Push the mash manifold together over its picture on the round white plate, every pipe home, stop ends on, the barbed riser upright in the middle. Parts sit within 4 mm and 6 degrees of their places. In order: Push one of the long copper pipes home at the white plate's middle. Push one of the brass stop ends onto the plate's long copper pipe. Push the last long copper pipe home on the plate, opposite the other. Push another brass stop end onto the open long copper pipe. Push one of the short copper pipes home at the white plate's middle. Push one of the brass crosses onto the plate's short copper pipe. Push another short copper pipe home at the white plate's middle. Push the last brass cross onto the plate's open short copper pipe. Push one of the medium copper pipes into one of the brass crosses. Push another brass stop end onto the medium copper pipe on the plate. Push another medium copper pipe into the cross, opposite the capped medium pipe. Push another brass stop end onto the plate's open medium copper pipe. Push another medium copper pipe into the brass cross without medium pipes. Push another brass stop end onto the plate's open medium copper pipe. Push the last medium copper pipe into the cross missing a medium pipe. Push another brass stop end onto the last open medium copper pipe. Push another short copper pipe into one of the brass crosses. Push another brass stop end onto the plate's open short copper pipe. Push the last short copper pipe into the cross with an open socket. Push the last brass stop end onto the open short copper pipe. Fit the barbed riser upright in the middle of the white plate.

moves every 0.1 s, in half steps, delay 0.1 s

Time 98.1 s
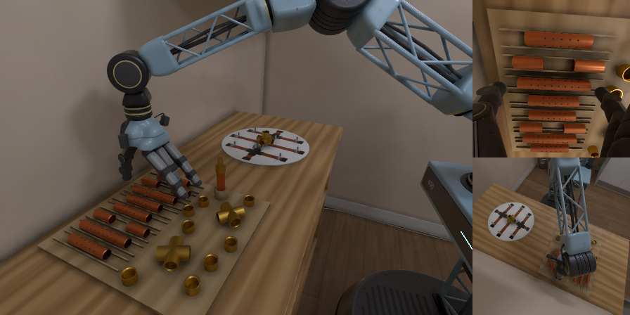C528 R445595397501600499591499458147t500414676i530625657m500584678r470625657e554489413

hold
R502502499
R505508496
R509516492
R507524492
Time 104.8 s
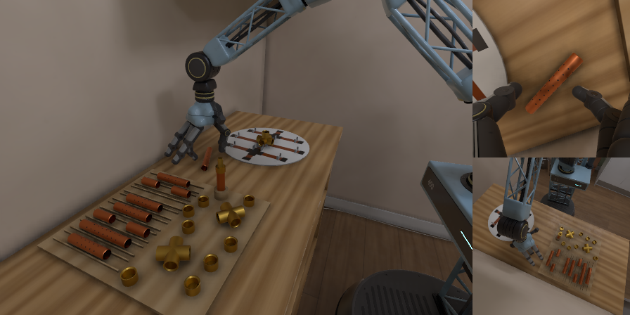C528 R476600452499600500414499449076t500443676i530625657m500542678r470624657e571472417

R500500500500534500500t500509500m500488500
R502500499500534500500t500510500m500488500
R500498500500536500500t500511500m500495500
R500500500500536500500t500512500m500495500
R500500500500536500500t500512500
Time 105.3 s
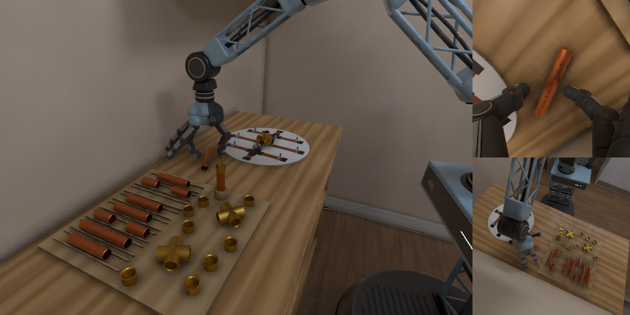C528 R476600452499600500402499479049t500456676i530625657m500529678r470624657e569472414

R500502500500534500500t500512500
R501504502500530500500t500512500
R500510500499522498500t500503499i500499501m500494498r500499501
R500516500500512500500t500501500i500499500m500499500r500501500
R500516500500506500500t500502500m500501500
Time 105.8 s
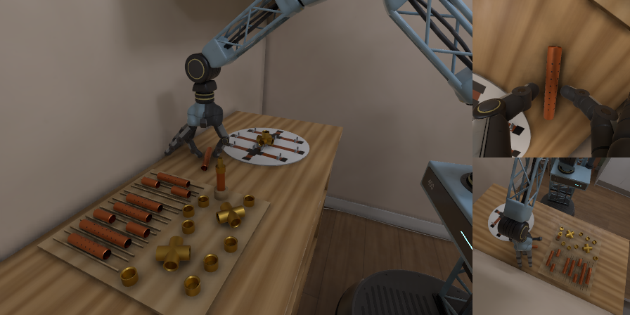C528 R476601452500600500400500501032t500468676i530625657m500524677r470624657e568472412

R502510499t500503500m500498500r500500501
R500504500t500508498i500499500m500490497r500494505
Rt500502500i500505495m500501500r500499501
Rt500501500m500504501r500502498
Rr500505496
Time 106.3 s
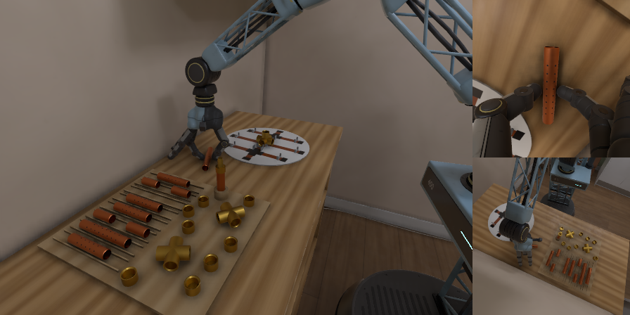C528 R477603452500600500400500503027t500472675i530618663m500523677r470622660e567473412

Rr500503497
hold
R500500500
R503502500i500506495
R504504499t500503500m500497500
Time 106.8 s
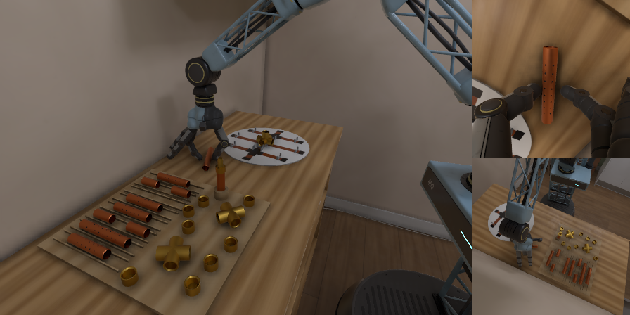C528 R477603452500600500400500503030t500472675i530619662m500526678r470624657e567473412

Rt500504500m500495500
hold
R500502500t500504500m500495500
Rt500504500m500495500
Rt500504500m500495500
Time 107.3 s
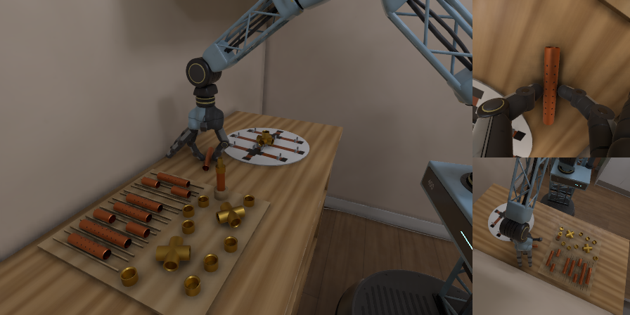C528 R477604452500600500400500503020t500476675i530625657m500519678r470624657e567473412

Rt500501500m500495500
Rt500502499m500496498r500499501
Rt500505498i500497503m500491496r500495505
Rt500509497i500492506m500486494r500493506
R500498500i500491508m500487495r500493506
R500490500t500510497i500492506r500492506
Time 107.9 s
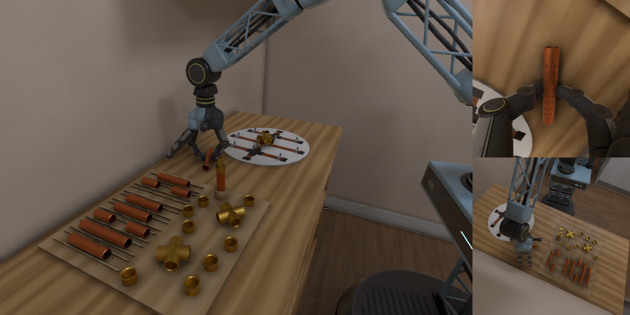C528 R477604452500600500400500503016t500476675i530619662m500516677r470620661e567473412

R506474511500512500500i500492506r500492506
R516454526500532500500i500492506r500492506
R528452544501556502500i500492505r500492505
R540466563501580502500i500492505r500492505
R547482575500594500500
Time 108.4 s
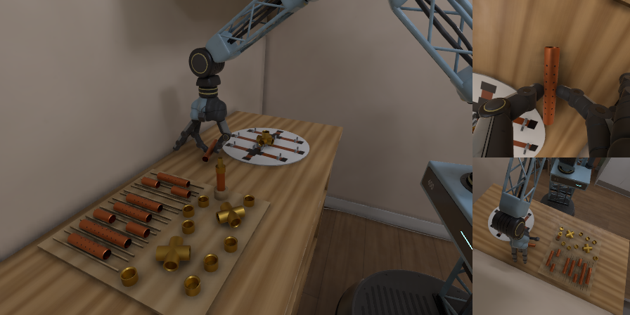C528 R480596457499600500403499524016t500477675i530609669m500517677r470610669e570469410

R550490581500598500500i500494503r500494503
R548492579500600500500
R548492579500600500500i500496502r500495502
R550494581500600500500i500496502r500495502
R550494581503600500500i500496502r500495502
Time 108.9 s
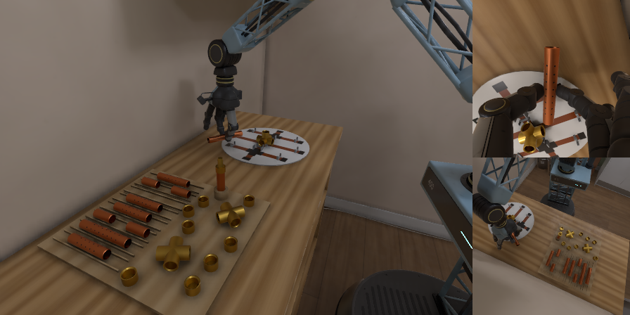C528 R492593477500600501457499590016t500477675i530600674m500517677r470600674e571469411

R548504579503598500500
R545518574502594499500
R539526564502580499500i500498501r500498501
R528524544502556499500
R516514523501532502500
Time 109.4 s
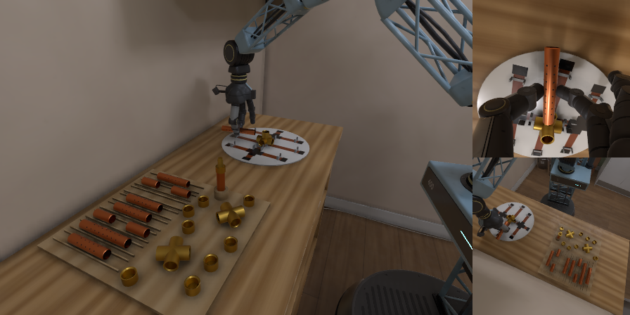C528 R504595496501600502539498592016t500477675i530597676m500517677r470596676e567474413

R508506509
hold
R500498500502498499500
hold
hold
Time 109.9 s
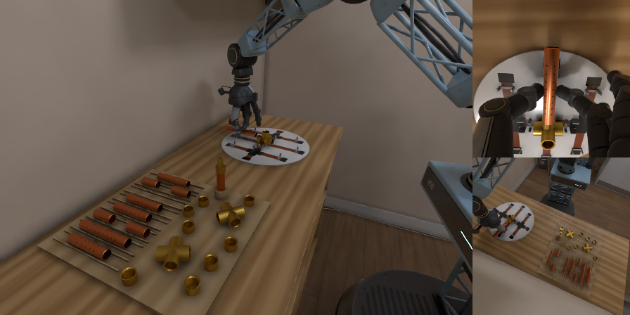C528 R507597499501600502551497586016t500477675i530596676m500517677r470594676e566475414

R503504497501500502500
R504510499501500504500
R504514499501500504500
R503514500
R503510497
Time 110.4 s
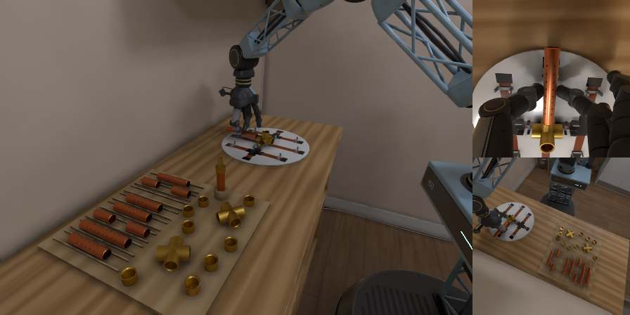C528 R507599499499600503551498586016t500477675i530596676m500517677r470594676e567475414

R506504498
R511500494
R515500490
R517500489499500498500
R517500492
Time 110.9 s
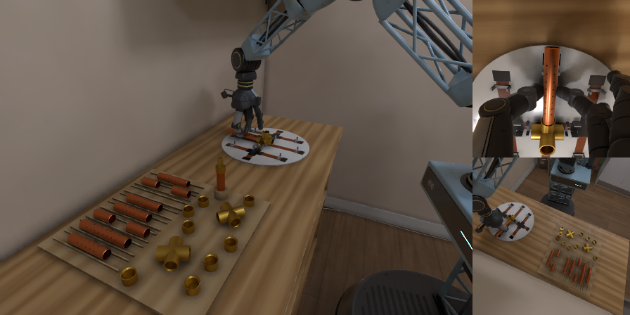C528 R509601498499600503551498586016t500477675i530596676m500517677r470594676e568473414

R511500494499500496500
R507498497
R503500497
hold
hold
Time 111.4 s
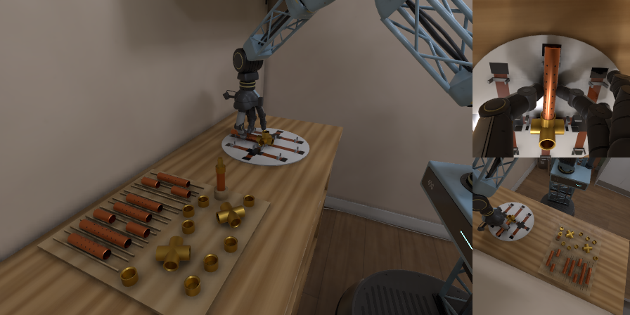C528 R512601497501600503551497586016t500477675i530596676m500517677r470594676e568473413

Rt500505499m500494498
Rt500499500m500499500
Rm500501500
hold
Rt500499500m500501500
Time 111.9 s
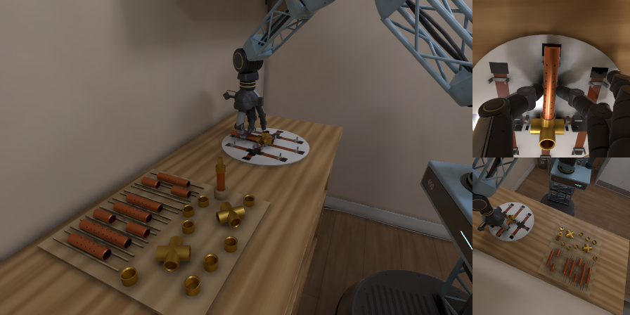C528 R512601497501600503551497586019t500475676i530596676m500518678r470594676e568473413

Rm500501500
Rt500495500i500502499m500505500r500502499
R500498500t500498500i500510495m500503500r500510495
R500490500t500496500i500514492m500506500r500514492
R500476500t500494500i500516490m500508500r500519489
R500448500t500495500i500515490r500518488
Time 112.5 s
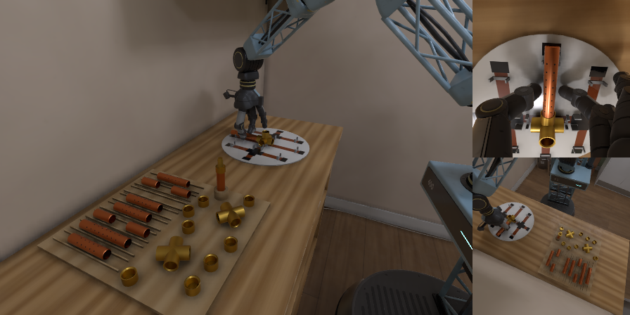C528 R512599497501600503551497586030t500471676i530608669m500525678r470607669e569472412

R500426497t500497500i500514489r500515490
R499414486499502498500i500511492r500510492
R495418468496502495500i500507494
R491436435495506491500r500502498
R489458406493508488500r500505496
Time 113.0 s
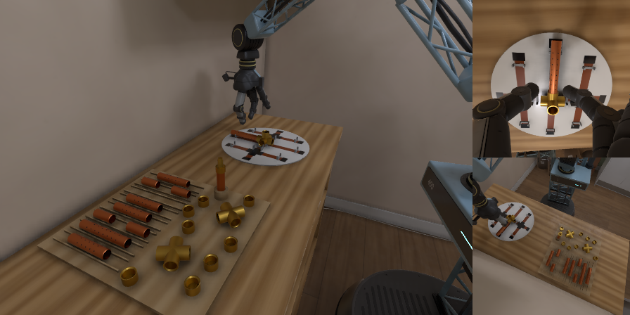C528 R511581492503600501552497585038t500468676i530623658m500529678r470620661e573466408

R487476385492510483500i500501499r500505496
R486488380489512480500
R485494376488512482500
R484494375488510482500
R485494373488510482500
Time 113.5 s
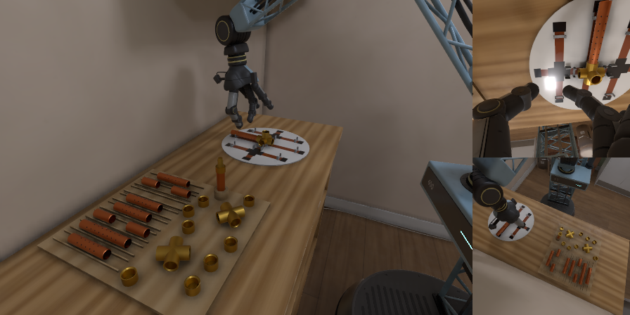C528 R508575459518598492561495579038t500468676i530624657m500529678r470624658e573461391

R485494373486512483500
R486494375486512483500
R488494376486512483500
R485496376486512483500
R485494373485512484500
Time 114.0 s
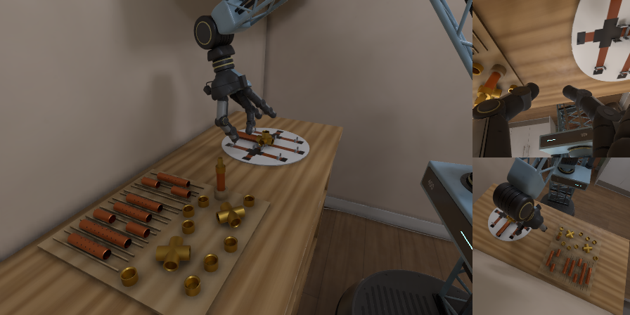C528 R505573430529594481568494574038t500468676i530624657m500529678r470623658e571461383

R486494375486512486500
R486494375486512486500
R485494376485512484500e485512466
R485494376483512485500e485512466
R486494375483512485500
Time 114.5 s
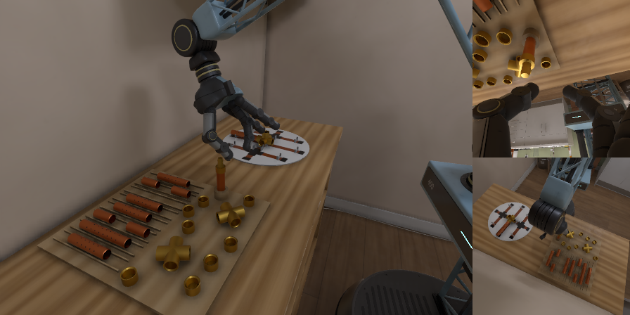C528 R501571395539586466575493566038t500468676i530624657m500529678r470623658e569463372

R486496375483512485500
R486498375483514485500
R486506378484514487500
R488522386486512489500
R489544401487510490500
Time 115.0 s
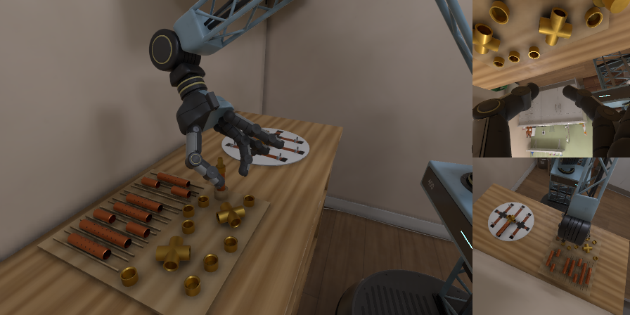C528 R498570366543577453580491559038t500468676i530625657m500529678r470623658e567465366

R493564431489508493500
R495570463
R497558487496502498500
R500538497
R501518502
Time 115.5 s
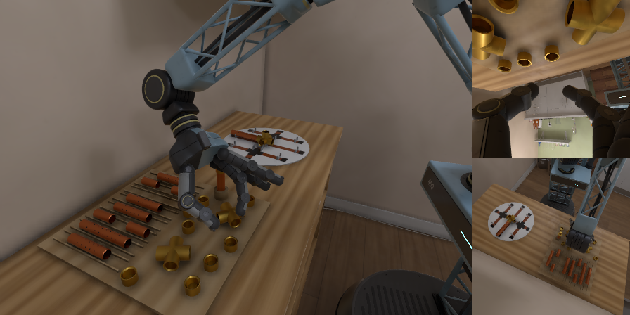C528 R497584353545571446582491556038t500468676i530624657m500529678r470623658e560472362

hold
hold
R503510503
R505522506501500502500
R503536507
R501540504
